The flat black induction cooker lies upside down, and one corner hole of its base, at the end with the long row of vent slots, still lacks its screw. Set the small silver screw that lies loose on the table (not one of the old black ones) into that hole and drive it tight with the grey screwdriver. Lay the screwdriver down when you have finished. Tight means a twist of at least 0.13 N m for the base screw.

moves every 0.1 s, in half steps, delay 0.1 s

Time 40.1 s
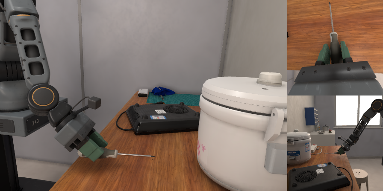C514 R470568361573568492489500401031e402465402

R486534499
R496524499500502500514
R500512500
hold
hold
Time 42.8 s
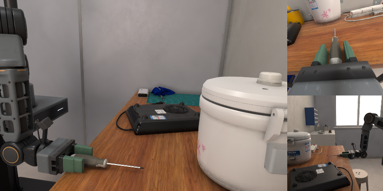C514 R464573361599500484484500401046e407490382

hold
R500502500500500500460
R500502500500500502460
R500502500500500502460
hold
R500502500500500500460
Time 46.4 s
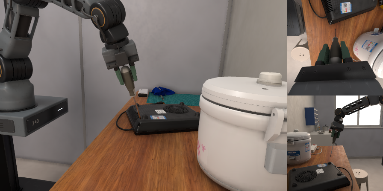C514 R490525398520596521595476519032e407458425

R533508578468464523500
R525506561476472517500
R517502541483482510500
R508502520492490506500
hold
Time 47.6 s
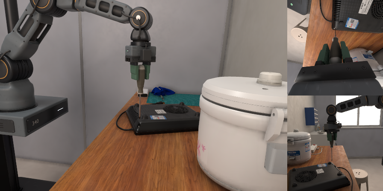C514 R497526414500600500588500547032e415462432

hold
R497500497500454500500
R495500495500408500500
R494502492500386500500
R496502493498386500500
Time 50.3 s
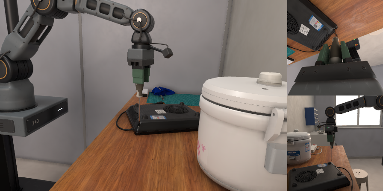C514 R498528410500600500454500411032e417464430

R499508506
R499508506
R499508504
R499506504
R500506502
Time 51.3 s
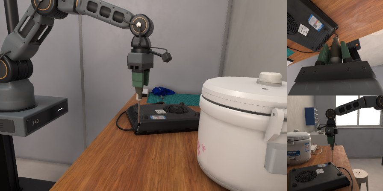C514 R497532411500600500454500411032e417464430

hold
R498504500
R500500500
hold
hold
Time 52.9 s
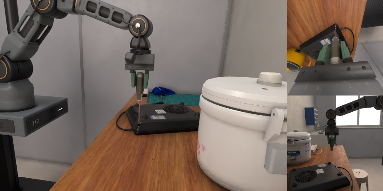C514 R497532411500600500406500533032e417463430

R498508500500626502500
R498508501500624500500
R498506501500624500500
R500506502500624502500
R501506502500622502500
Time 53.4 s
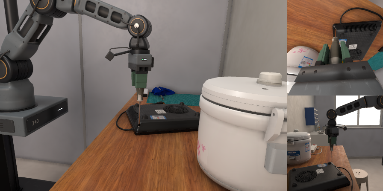C514 R496532411500600500488500599032e416463431

R500506502500624502500
R500506500500624500500
R502506500500624500500
R502506500500624502500
R502506500500624502500
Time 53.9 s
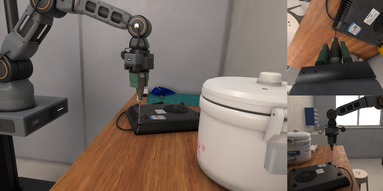C514 R496532412500600500584500555032e416463431

R502506500500624502500
R502506500501624502500
R504506499501622502500
R502506499501624502500
R502506499500624502500
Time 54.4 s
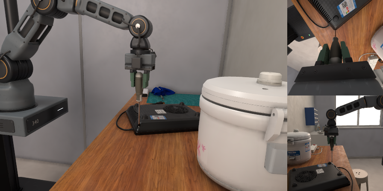C514 R497532412500600500587500450032e417463431

R502506499500626502500
R503506497500626502500
R501508496501614502500
R501506496500574500500
hold
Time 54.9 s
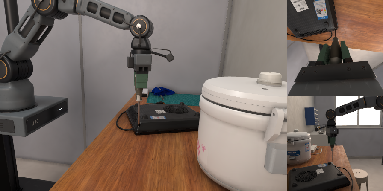C514 R497532411500600501507501400032e417464431

R500506500498506500500
hold
hold
R500500500
R500492500500492500500
R498492501500452500500
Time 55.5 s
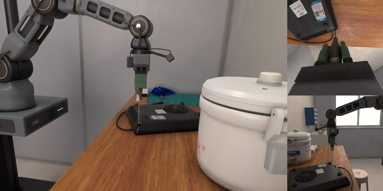C514 R497532412500600500505500400032e417463431

R498494501500408500500
R498500500498384500500
R498500500499380498500
R496500499499380498500
R496500499500378500500
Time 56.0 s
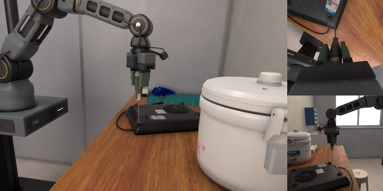C514 R497531412500600500580500440032e416463431

R499500498500378500500
R499498498498380500500
R499498498499380498500
R499500498499378498500
R499500498498378500500
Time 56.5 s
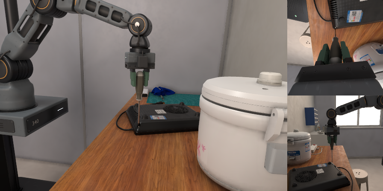C514 R496531411500600500590500544032e416463431

R500500498498378500500
R502498499500378500500
R501500496500378500500
R501500496499378498500
R502500499499376498500
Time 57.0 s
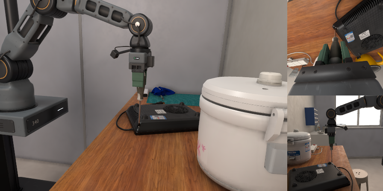C514 R496531411500600500501500600032e416463430

R502500500498378500500
R502500500498380500500
R504500501499378498500
R504498501499378498500
R502500500499378498500
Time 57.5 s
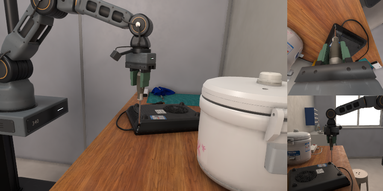C514 R497531411500600500411500546032e417463430

R502500500498378500500
R502500500498378500500
R501498502500378500500
R499498504500378498500
R500500502500386498500
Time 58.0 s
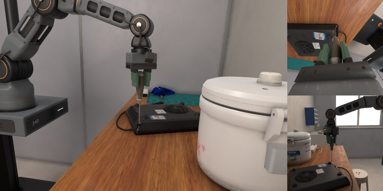C514 R497531411500600500419500441032e417464430

R500500502499428498500
R500500500500472500500
R500498500500496500500
hold
hold
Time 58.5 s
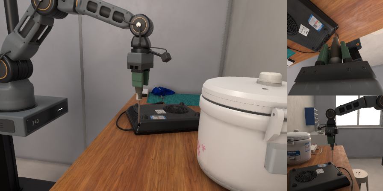C514 R497531411500600500452500412032e417463431

R500504500
R500508500500508500500
R500508500500548502500
R500504498500592500500
R500506498502616500500
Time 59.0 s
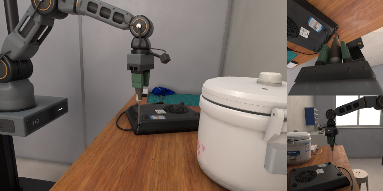C514 R497532411500600500433500426032e418464431

R499508496502622500500
R499508498502622500500
R499508498500624500500
R500508498500622502500
R500508498500624502500
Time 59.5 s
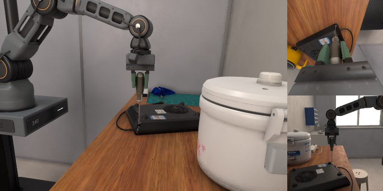C514 R497532411500600500403500525032e417464430

R498508500500622500500
R498508500500620500500
R498508500500622500500
R498508500500622500500
R498508500500624500500
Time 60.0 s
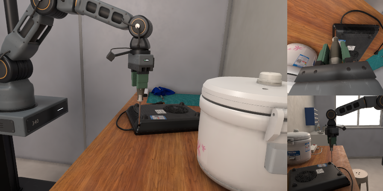C514 R496532411500600500479500598032e417463430

R500508500500624502500
R500508500500622502500
R500508500500622502500
R500508502500622502500
R501508502500624502500
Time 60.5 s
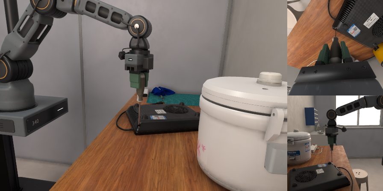C514 R496533411500600501578499563032e416463431

R501508502500622502500
R502508500501622502500
R502508500501622502500
R502508500501624502500
R502508500500622502500
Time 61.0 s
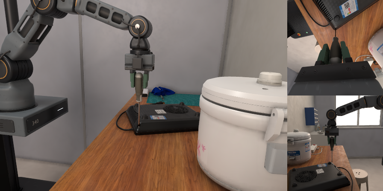C514 R497533412500600500591500458032e417463431

R502508499500620502500
R502508499502622500500
R502508499502614500500
R502508499500572500500
R502508500500530500500
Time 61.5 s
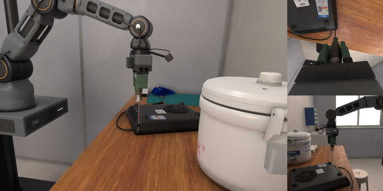C514 R497533412500600500510500401032e417464431

hold
hold
R500500500
R498494500500492500500
R498492500500450500500
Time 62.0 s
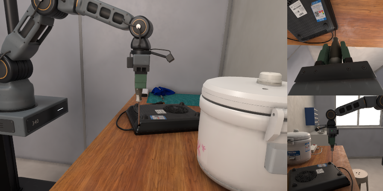C514 R497533412500600500505500400032e417463431

R498494500498406500500
R498498500498384500500
R498500500500380500500
R496500499500380498500
R498500500500380498500
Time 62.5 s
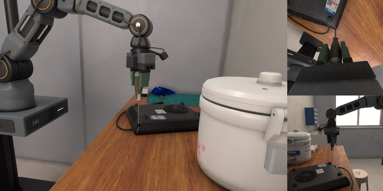C514 R497532412500600500580500440032e417463431

R498500500498378500500
R499500498498378500500
R499500498498376500500
R499498496500378498500
R500500498500380498500
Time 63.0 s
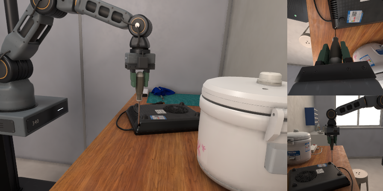C514 R496532411500600500589500545032e416463431

R501500496498380500500
R502500499498380500500
R502500499498378500500
R502500499499378498500
R502498499499380498500
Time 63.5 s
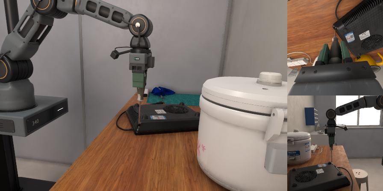C514 R497532411500600500500500600032e417463430

R502498500499380498500
R502500500498378500500
R502500500498378500500
R502500500498378500500
R502500500500378498500
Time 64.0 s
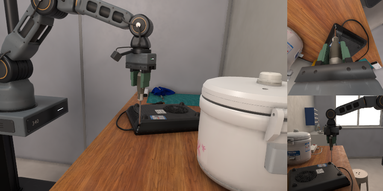C514 R497532411500600500411500545032e417464430

R501500502500378498500
R501500502499378498500
R501498502499380498500
R500498502498380500500
R500500502498386500500
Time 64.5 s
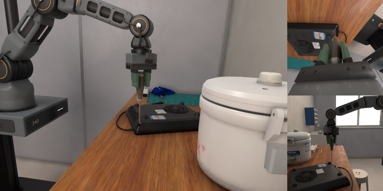C514 R498532411500600500419500441032e417464431

R500500502498426500500
R500498500500472500500
hold
hold
R500502500
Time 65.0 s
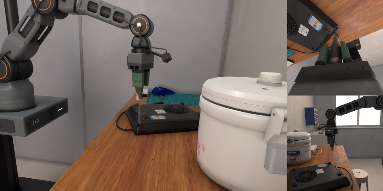C514 R497532411500600500452500412032e417464431

hold
R500504502
R500506500500508500500
R498506500500548500500
R499506498502592500500
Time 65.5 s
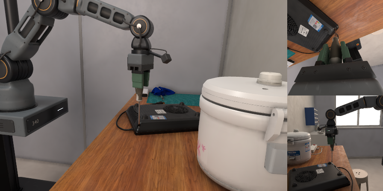C514 R497533411500600500447500415032e418464431

R499506498502618500500
R500508498502622500500
R500508498501624502500
R500508498501622502500
R500508498500624500500
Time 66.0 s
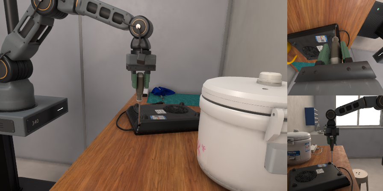C514 R497533411500600500400500503032e418464430

R499508498500624500500
R499508498500622500500
R499508498500622500500
R498508500500622502500
R500508500500624502500
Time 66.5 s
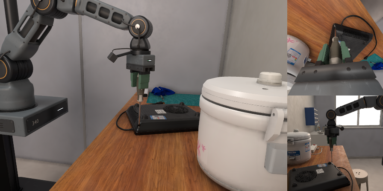C514 R496533411500600501457499590032e417463430

R500508500500624502500
R498508500500624502500
R498508500500622502500
R498508501500624502500
R500508502500624502500
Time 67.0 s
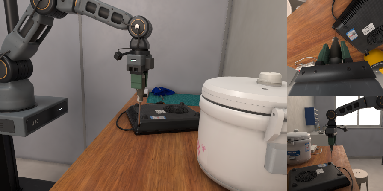C514 R496533411500600501562499579032e417463430

R500508502500624502500
R500508500500622502500
R502508500501622502500
R502508500501624502500
R501508502501622502500
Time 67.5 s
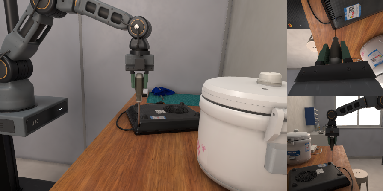C514 R496533412500600501598500480032e417463431

R502508500500622502500
R502508500501624502500
R502508499501624502500
R502508499501616502500
R502508500500574500500
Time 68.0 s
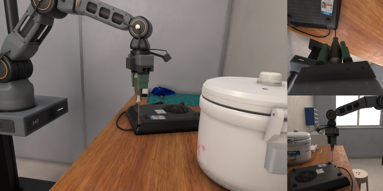C514 R497533412500600500526500404032e417464431

R500508500500528500500
hold
hold
R500500500
R500494500500492500500
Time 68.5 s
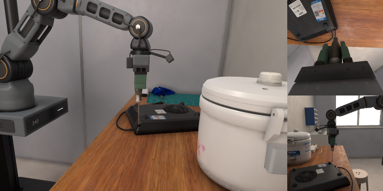C514 R497533412500600500505500400032e417463431

R498492501500452500500
R496494501498408500500
R498500500498384500500
R499500498499378498500
R499500498500380498500
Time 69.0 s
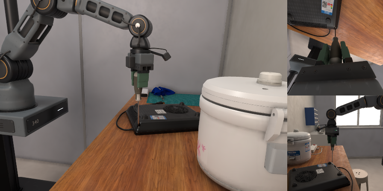C514 R497532412500600500565500424032e416463431

R499498498500378500500
R499500498498378500500
R499500498498380500500
R499500498499380498500
R502500499500378500500
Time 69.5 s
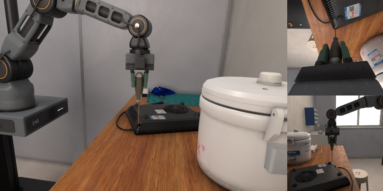C514 R496532411500600500597500523032e416463431

R502500499498376500500
R502500499498380500500
R500500498499380498500
R500500498500378498500
R502500499500378500500
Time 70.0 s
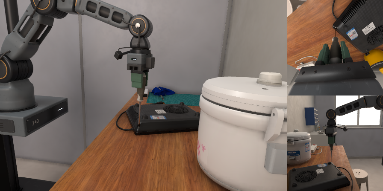C514 R497532411500600500522500598032e417463430

R502500500498380500500
R501500502499378498500
R501498502499378498500
R502498500498378500500
R502500500498378500500
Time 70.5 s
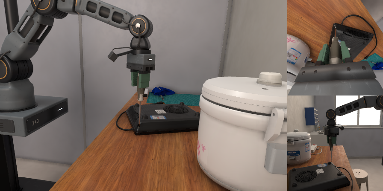C514 R497532411500600500423500564032e417464430

R501500502499380498500
R501500502499378498500
R500498502499378498500
R500500502500378500500
R500500502500378500500
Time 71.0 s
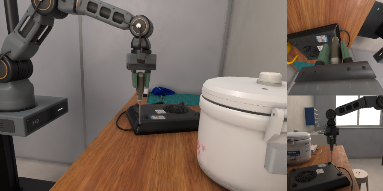C514 R497532411500600500408500460032e417463431

R500500502498386500500
R498498501499428498500
hold
R500500500502496500500
R500500498
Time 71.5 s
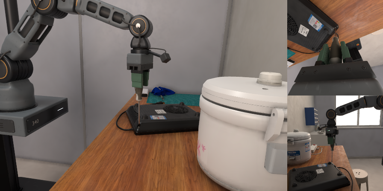C514 R497532412500600500452500412032e417463431

hold
hold
hold
R500504500
R500508500500508500500
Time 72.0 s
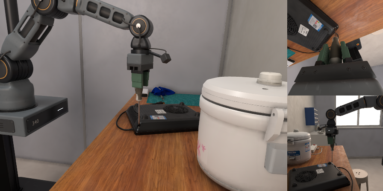C514 R497532412500600500452500412032e417463431

R500508500500548500500
R500504500500592500500
R502506499501616502500
R502508499501622502500
R500508498502622500500
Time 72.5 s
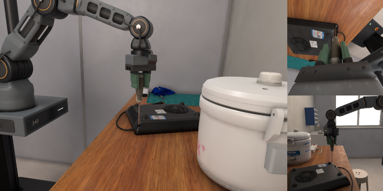C514 R497533411499600500405500470032e418464430

R500508498500624500500
R501508496502624500500
R501508496502624500500
R500508498500624500500
R500508498500624502500
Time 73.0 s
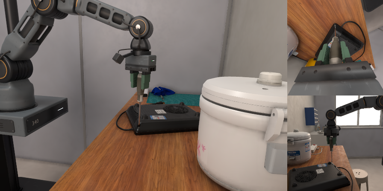C514 R497533411500600501431499572032e417464430

R499508498500622502500
R499508498500624500500
R498508500500624502500
R498508500500624502500
R498508500500622502500
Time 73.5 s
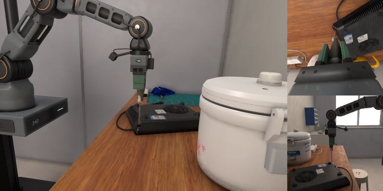C514 R496533411500600501533499594032e417463430

R498508500500622502500
R500508500500624502500
R500508500499624504500
R500508502499622504500
R500508502501622502500
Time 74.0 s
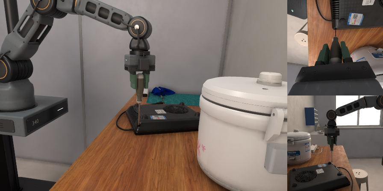C514 R496533411500600500599500513032e417463431

R500508502501624502500
R500508502501624502500
R501508502501624502500
R502508500501622502500
R502508500501624502500
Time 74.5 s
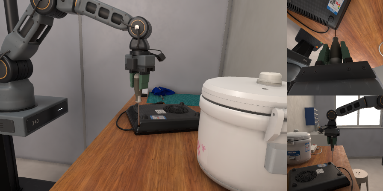C514 R496533412500600500556500417032e417463431

R502508500501616502500
R502508500500574502500
R502508500500530500500
R500508500500506500500
hold
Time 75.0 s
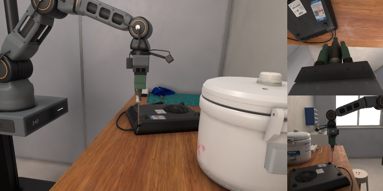C514 R497533412500600500504500400032e417463431

R500506500
R500500500
R500494500500492500500
R498492500500452500500
R498494500500406500500
R499498498498384500500
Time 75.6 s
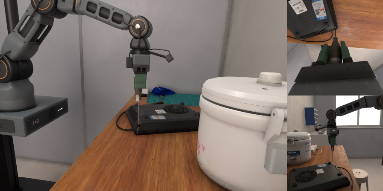C514 R496532412500600500527500404032e417463431

R499500498499380498500
R499500498500378498500
R499500498500380500500
R501500496498380500500
R500500498499378498500
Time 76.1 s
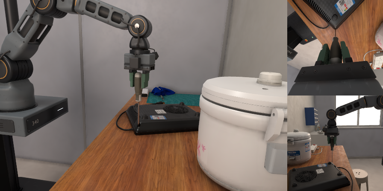C514 R496532411500600500598500480032e417463431

R500500498499378498500
R500500498498378500500
R502498499498378500500
R502500499500378500500
R502500499500380500500
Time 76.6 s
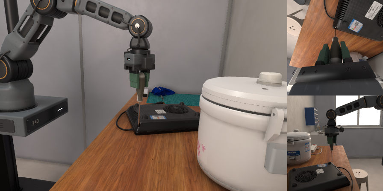C514 R497532411500600500562500579032e417463430

R502500499499378498500
R502498500499378498500
R501498502499380498500
R503500503498380500500
R501500502498378500500
